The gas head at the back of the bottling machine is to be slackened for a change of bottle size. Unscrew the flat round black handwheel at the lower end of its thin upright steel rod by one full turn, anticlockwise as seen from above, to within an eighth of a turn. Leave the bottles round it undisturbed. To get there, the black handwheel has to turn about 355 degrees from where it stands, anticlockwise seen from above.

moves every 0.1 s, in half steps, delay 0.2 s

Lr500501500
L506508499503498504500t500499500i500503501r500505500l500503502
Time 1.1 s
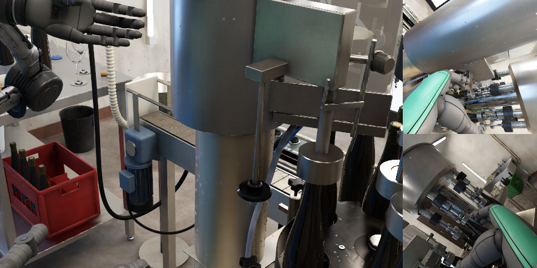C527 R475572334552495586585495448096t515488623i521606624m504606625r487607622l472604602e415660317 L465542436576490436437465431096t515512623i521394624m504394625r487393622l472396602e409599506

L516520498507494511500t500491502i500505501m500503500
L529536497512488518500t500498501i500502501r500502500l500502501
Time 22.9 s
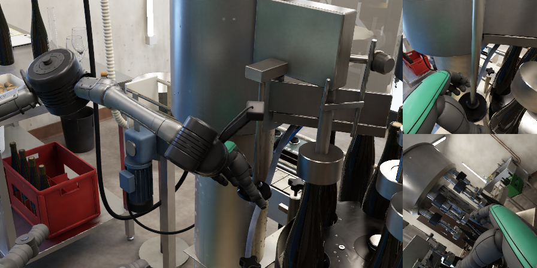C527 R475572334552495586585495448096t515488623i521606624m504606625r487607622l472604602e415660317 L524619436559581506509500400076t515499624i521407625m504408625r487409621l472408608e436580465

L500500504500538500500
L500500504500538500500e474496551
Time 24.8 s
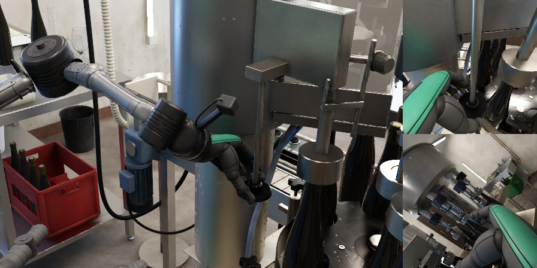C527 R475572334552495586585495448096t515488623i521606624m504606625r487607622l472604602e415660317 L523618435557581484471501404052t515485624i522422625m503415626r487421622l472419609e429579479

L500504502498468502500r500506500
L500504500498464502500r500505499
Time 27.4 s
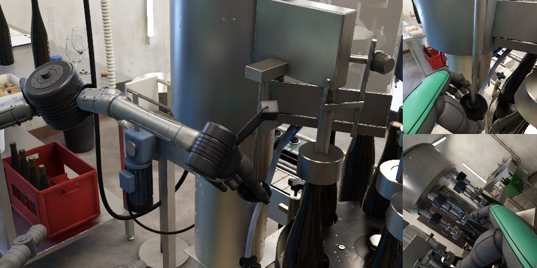C527 R475572334552495586585495448096t515488623i521606624m504606625r487607622l472604602e415660317 L524619436556581518531501405067t515495624i522415625m504410625r488415622l472415610e438582454

L498498502500538500500t500499500i499500500m500502500l500496499
L498498504500538500500i500503500m500503500
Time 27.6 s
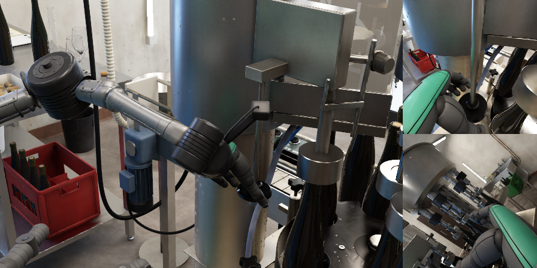C527 R475572334552495586585495448096t515488623i521606624m504606625r487607622l472604602e415660317 L524619436558581510516500401078t515500624i521406625m504406626r488409621l474413610e437580461

L500498504500538500500
L501498506500538500500
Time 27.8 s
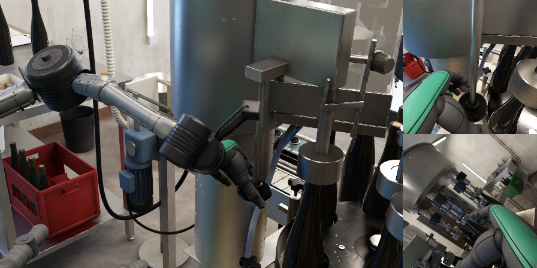C527 R475572334552495586585495448096t515488623i521606624m504606625r487607622l472604602e415660317 L524619436559581502502501400075t515498624i521408625m504408625r488409621l473411609e434579467

L500500504500540500500
L500500504498536500500
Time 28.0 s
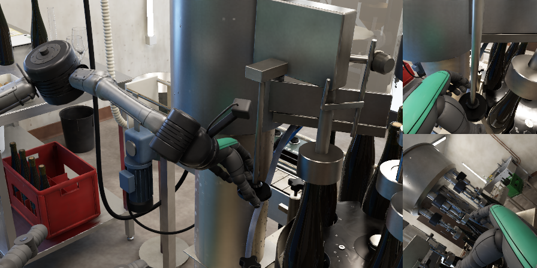C527 R475572334552495586585495448096t515488623i521606624m504606625r487607622l472604602e415660317 L524619436558581494488501401074t515498624i521409625m504409626r488409621l473409609e432579473

L500498502498522500500
L500498500500508500500
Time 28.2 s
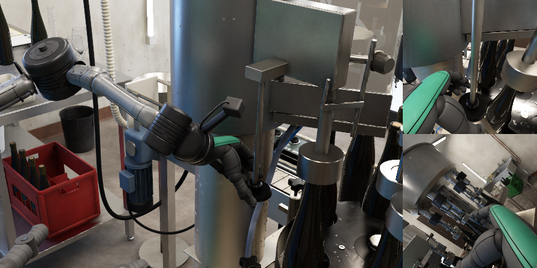C527 R475572334552495586585495448096t515488623i521606624m504606625r487607622l472604602e415660317 L524619436557581484473500404074t515498624i521409625m504409626r488409621l473409609e429579478

hold
hold
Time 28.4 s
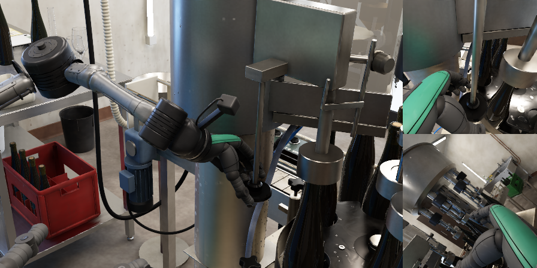C527 R475572335552495586585495448096t515488623i521606624m504606625r487607622l472604602e415660317 L524619436556581483471500404074t515498624i521409625m504409626r488409621l473409609e429580480

Lt500493500i500507500m500505500r500506500l500506501
Lt500488500i500512500m500511500r500511500l500511501
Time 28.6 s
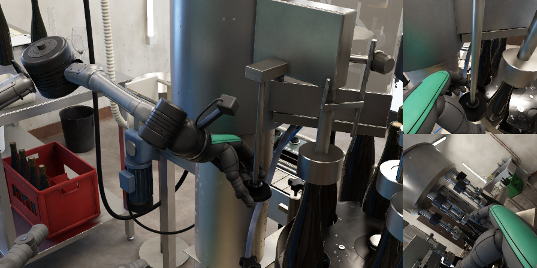C527 R475572334552495586585495448096t515488623i521606624m504606625r487607622l472604602e415660317 L524619436556581483471500404074t515498624i521409625m504409626r488409621l473409609e429580480

Lt500487500i500513500m500512500r500512500l499511500
Lt500488500i500511500m500512500r500511500l499506499
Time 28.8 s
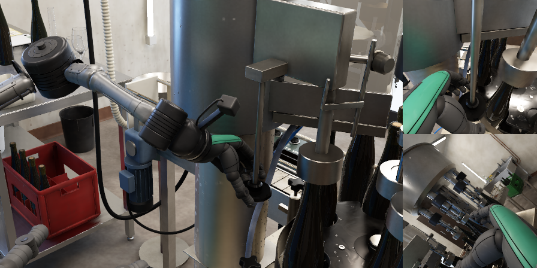C527 R475572334552495586585495448096t515488623i521606624m504606625r487607622l472604602e415660317 L524619436556581483471500404063t515492624i521415625m504414626r488414621l473415610e429580480

Lt500493500i500503500m500500499r500503500l499499499
Lt501479497i500509499m500502498
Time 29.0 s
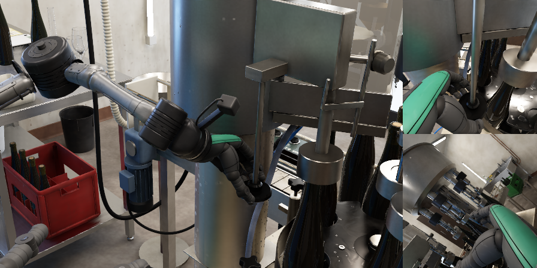C527 R475572335552495586585495448096t515488623i521606624m504606625r487607622l472604602e415660317 L524619436556581483471500404057t515490624i521418625m504418626r488421621l473421609e429580480

Lt503467493i499515498m500505498r500498500
Lt503467493i499517498m500508498
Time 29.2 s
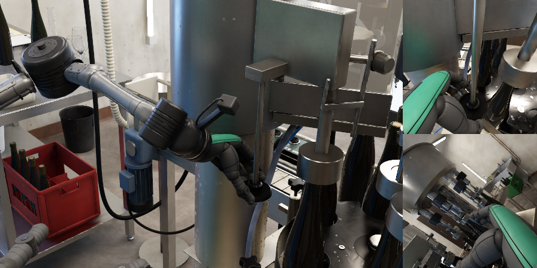C527 R475572334552495586585495448096t515488623i521606624m504606625r487607622l472604602e415660317 L524619436556581483471500404057t515489624i521418625m504417625r488422621l472420609e429580480

L500500502500492500500t503467492i499521497m501512498r500501500l500502500
L500500500500478500500m501513498r500503500l500503500
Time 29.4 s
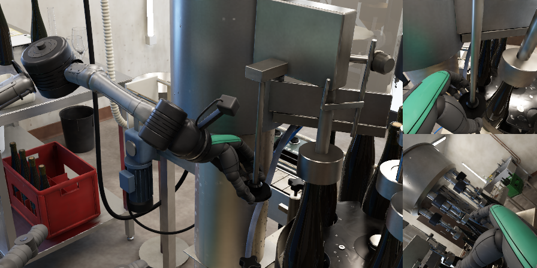C527 R475572334552495586585495448096t515488623i521606624m504606625r487607622l472604602e415660317 L524619436556581483471501404055t515486624i521418625m503416625r488421621l472419609e429580479

L500502500500468500500i499519497
L500502500498464502500t505467492i498514497m500514497r500504499
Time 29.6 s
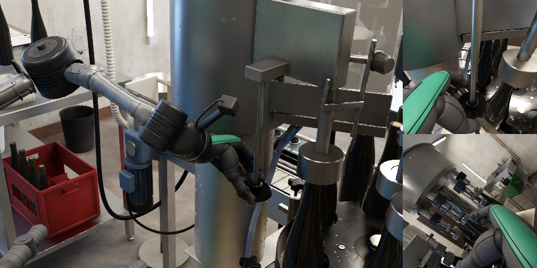C527 R475572334552495586585495448096t515488623i521606624m504606625r487607622l472604602e415660317 L524618436558581488478501403052t514486624i522422625m504416625r488422622l472421609e430579477

L500502500498464502500
R500498502 L502504500498464502500
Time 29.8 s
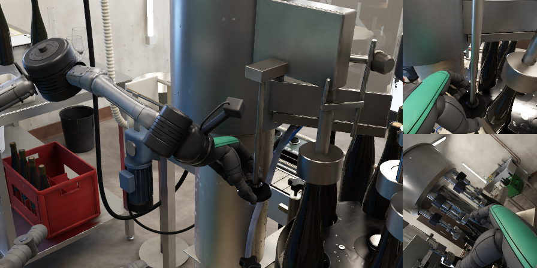C527 R475572334552495586585495448096t515488623i521606624m504606625r487607622l472604602e415660317 L524618436559581497494501400052t514486624i522422625m504416625r487423621l472422609e432579472

L500504500498464502500t505468493i498513498r500503500
L500504500498464500500
